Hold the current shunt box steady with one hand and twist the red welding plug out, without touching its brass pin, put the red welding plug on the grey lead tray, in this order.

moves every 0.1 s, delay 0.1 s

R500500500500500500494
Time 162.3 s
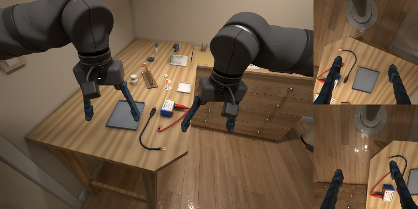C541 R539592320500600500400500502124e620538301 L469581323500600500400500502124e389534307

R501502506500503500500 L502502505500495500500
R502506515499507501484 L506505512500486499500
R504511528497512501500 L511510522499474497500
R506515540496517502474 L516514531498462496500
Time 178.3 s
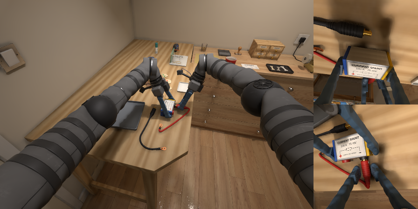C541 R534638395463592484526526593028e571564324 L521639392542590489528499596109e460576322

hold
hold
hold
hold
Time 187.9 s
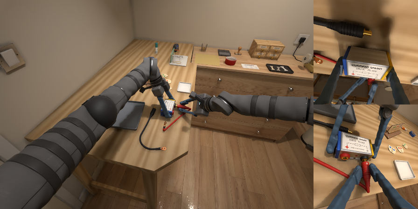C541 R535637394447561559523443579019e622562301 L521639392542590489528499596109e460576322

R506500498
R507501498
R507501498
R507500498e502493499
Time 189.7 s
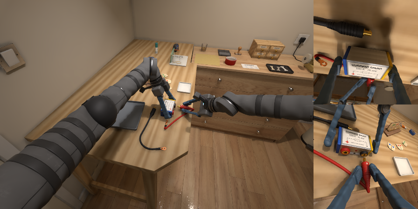C541 R538637393447562558523444580019e623559300 L520639392542590489527499596124e460576323

R498466497489498502500e502483498 L467460498500500501500
R494455494486497503500 L456455494
R488445489482496504500 L448456489500500502500
R482438484480496505500 L444460484500500503500
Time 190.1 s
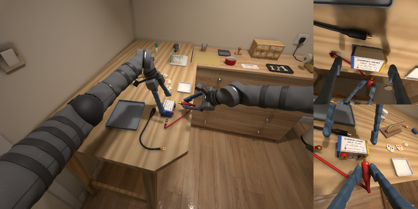C541 R538628393445566551523453585019e624554300 L512628391541591489527499596124e447576324

R477436479479495505500 L440465480500501504500
R473437475479495505500 L438470477500501504500
R470440473480496505500 L437474475500501504500e438497488
R469445472481496504500 L436478473500500505500e440497485
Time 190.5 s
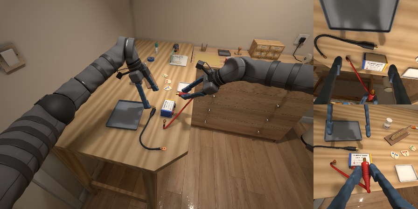C541 R532609387440572533521474594019e622546300 L493616386538592491527499596124e425575323

R470453473483497504500 L436481472500500505500
R474462476486497503500 L435483471500500505500
R479472481489498502500 L435485471500500505500
R485481487493498502500 L435487470500500505500
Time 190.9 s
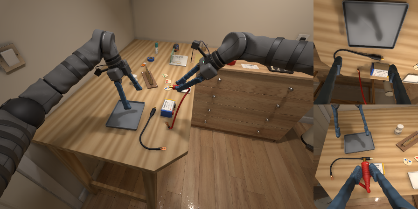C541 R523592378435574517518493598019e618539303 L473609377533594492527499596124e406574318

R491490492496499501500 L435489469500501505500
L435490468500501506500
L435492468500501506500
L435493468500500506500
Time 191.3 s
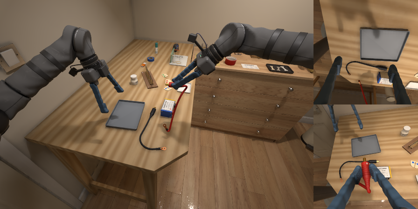C541 R519588375434574512517500599019e616537304 L452605368527596493527499596124e388571308

L435494468500500505500e456491460
L438495469500500505500e461492460
L444496472501500505500
L454497476500500505500
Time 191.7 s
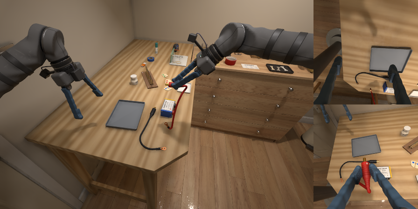C541 R519588375434574512517500599019e616537304 L431603357522597495527499596124e373568296

L464498481500500504500
L476499487
L486500493
hold
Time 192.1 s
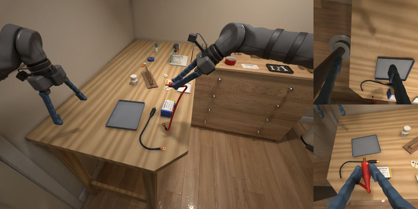C541 R519588375434574512517500599019e616537304 L418602351518598495527500596124e365566286

hold
hold
hold
hold
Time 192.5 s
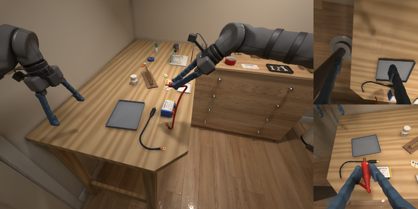C541 R519588375434574512517500599019e616536304 L416602350517598495527500596124e364566285

hold
hold
hold
hold
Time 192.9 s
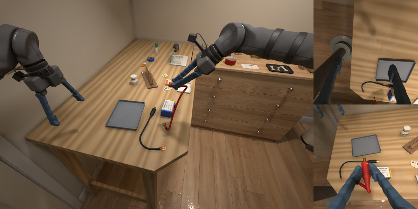C541 R519588375434574512517500599019e616536304 L416602350517598495527500596124e364565285

hold
hold
hold
hold
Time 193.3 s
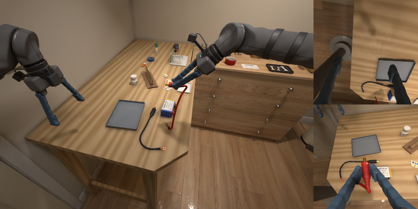C541 R519588375434574512517500599019e616536304 L416602350517598495527500596124e364565285

hold
hold
hold
hold
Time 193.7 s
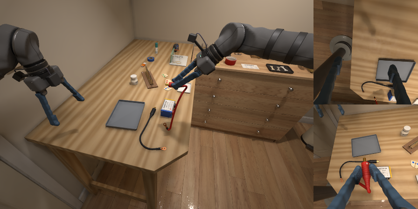C541 R519588375434574512517500599019e616536304 L416602350517598495527500596124e364565285

hold
hold
hold
hold
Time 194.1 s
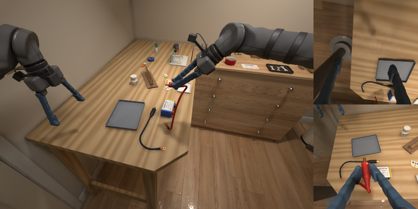C541 R519588375434574512517500599019e616536304 L416602350517598495527500596124e364565285

hold
hold
R490496498
R479493496499500499500
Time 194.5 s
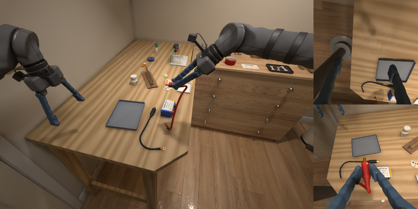C541 R519588375434574512517500599019e616536304 L416602350517598495527500596124e364565285

R463489493499500498500e478484511
R451487491499500497500e469480514
R444487490500500497500e464479516
R440488490e461481516
